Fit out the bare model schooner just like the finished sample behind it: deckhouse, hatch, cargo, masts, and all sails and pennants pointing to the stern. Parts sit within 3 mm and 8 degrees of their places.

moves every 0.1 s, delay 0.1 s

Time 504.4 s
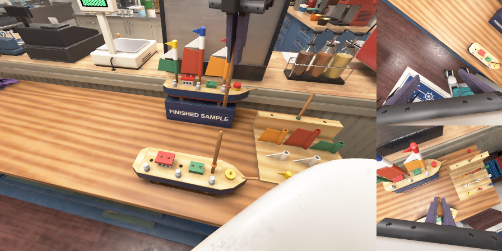C544 R528544353515598516574500432011e583499315 L394510267500600500584500554128e402478201 E468544

R459504460e478485500
R459503460e474485500
R460504461e472485500
R461510463e471488500
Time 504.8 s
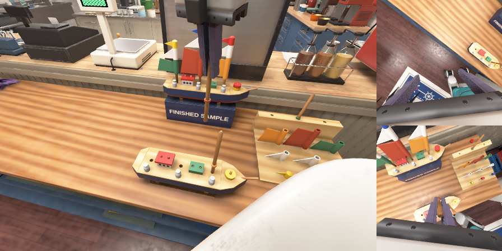C544 R510545336515598516574500432011e572492315 L394510267500600500584500554128e402478201 E468544

R464520465e471493501
R471532471e475499504
R481543482e483507508
R490549491e490513510
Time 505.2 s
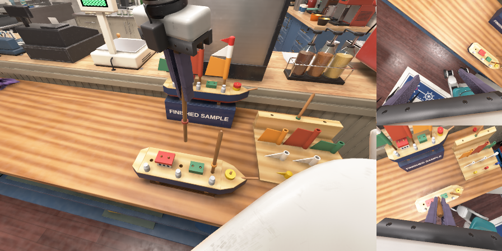C544 R497553324515597516574500432011e562490316 L394510267500600500584500554128e402478201 E468544

R496548497e494515511
R499536499e497512509
R500518499e500506504
hold
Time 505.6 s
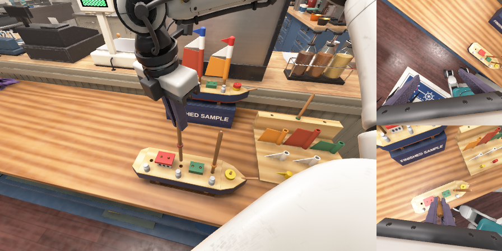C544 R495574321515598516574500432011e558496320 L394510267500600500584500554128e402478201 E468544

hold
hold
hold
R500506501
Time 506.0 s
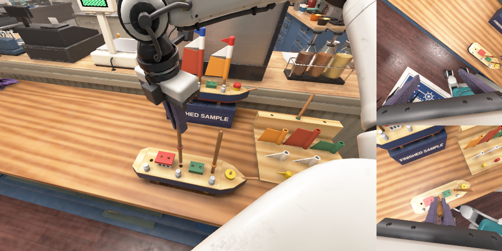C544 R495574321514598516574500432011e559496320 L394510267500600500584500554128e402478201 E468544

R500511500
R500509500
hold
hold
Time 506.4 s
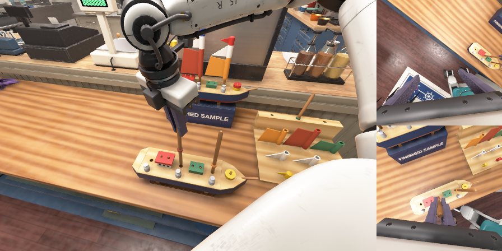C544 R494577321514598516574500432011e558497321 L394510267500600500584500554128e402478201 E468544

hold
R500503500
R500506499500499500500
R500508499
R500509500
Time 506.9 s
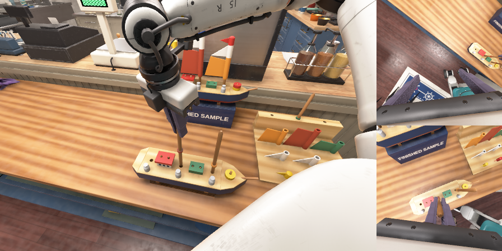C544 R494579321514598516574500433011e558498321 L394510267500600500584500554128e402478201 E468544

R500511500
R500513500
R500515500
R500516500
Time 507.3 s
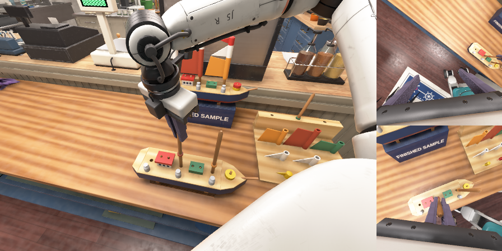C544 R494584321514598516574500433011e557500323 L394510267500600500584500554128e402478201 E468544

R500512500
R500508500
R500504500
hold
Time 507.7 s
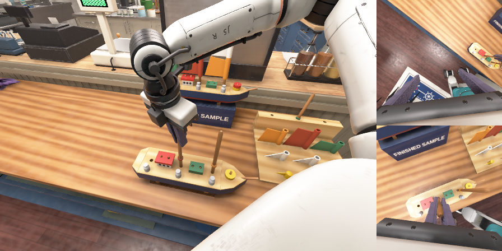C544 R494588321514598516574500433011e556502323 L394510267500600500584500554128e402478201 E468544

hold
R500501500500500500521
hold
hold
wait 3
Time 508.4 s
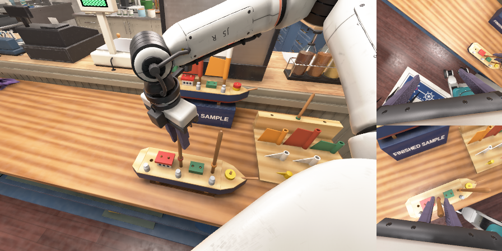C544 R494589321514598516574500433032e556502324 L394510267500600500584500554128e402478201 E468544

R500496500
R499490499
R497480497e501489494
R495469494e500484491
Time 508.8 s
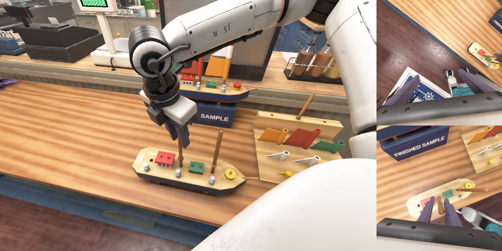C544 R494584320514598516574500433032e556499322 L394510267500600500584500554128e402478201 E468544

R494459493e500482490
R493454493e499482489
R493452493500501500500e498482488
R494451493500502500500e498482487
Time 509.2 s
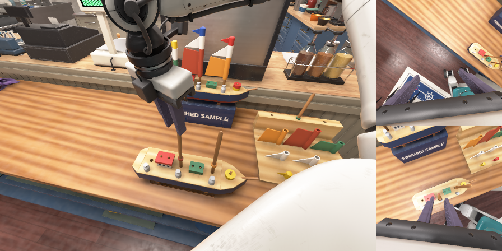C544 R491565317514598516574500433032e556492317 L394510267500600500584500554128e402478201 E468544

R497453496499504500500e499484488
R501457501499506500500e501487490
R509466511499509501500e508493494
R518478523499511501500e516500499
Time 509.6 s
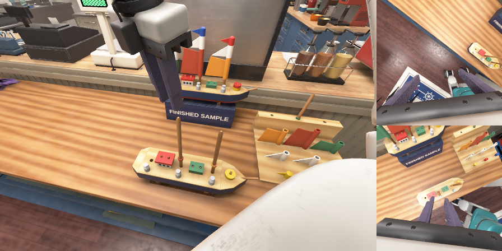C544 R492546318514598513568500426032e557486313 L394510267500600500584500554128e402478201 E468544

R526491534499512501500e522507503
R530501540499512501500e525512506
R532507543499511501500e526515507
R533510543499510501500e524516506
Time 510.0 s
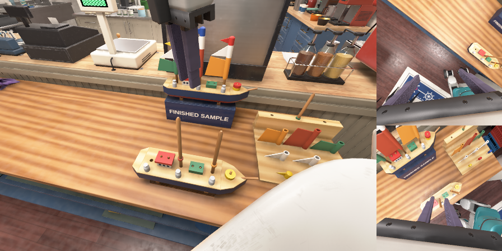C544 R502545332514599509555500417032e565489315 L394510267500600500584500554128e402478201 E468544

R533510543500511501500e521516505
R532510543500511501500e518515504
R533510543500511501500e516514503
R535510541500511501500e515513503
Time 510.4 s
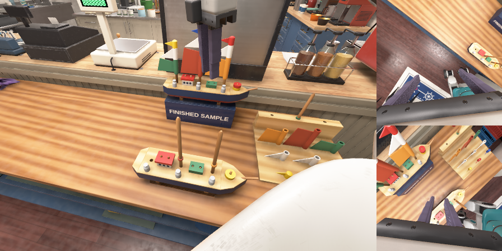C544 R519549353513599505539499408032e576498317 L394510267500600500584500554128e402478201 E468544

R538510539500511501500e516513502
R540510536501511501500e516512500
R543510532501511502500
R544510529500512502500
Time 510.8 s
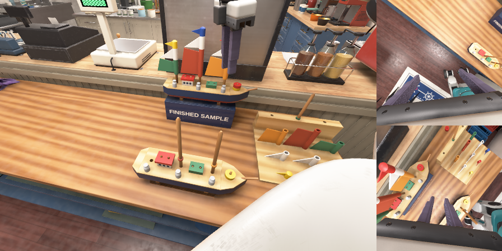C544 R534554367511599502525499403032e581502318 L394510267500600500584500554128e402478201 E468544

R547511525500512501500
R549511521501512501500
R551510516501512501500
R552510512500512501500
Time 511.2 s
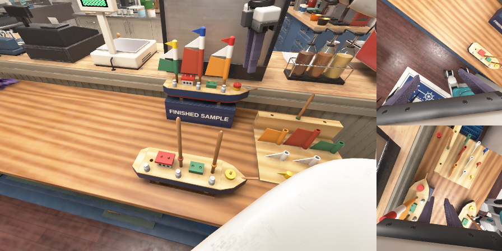C544 R558559378508600500504500400032e591510317 L394510267500600500584500554128e402478201 E468544

R553510508500511502500e521510490
R554510504501511501500
R553509501501511501500
R554510499500511501500
